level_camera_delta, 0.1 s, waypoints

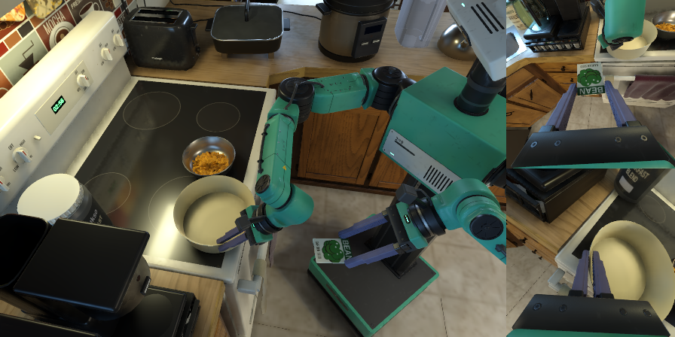R -100 728 349, -71 70 -4, -29 -25 92, 7. L 169 613 282, -79 61 -7, 0 11 99, 54. Camera 1705, -3 78 62, 100 4 0

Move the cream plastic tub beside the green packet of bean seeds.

R500504499500500500529 L500500500500500500496
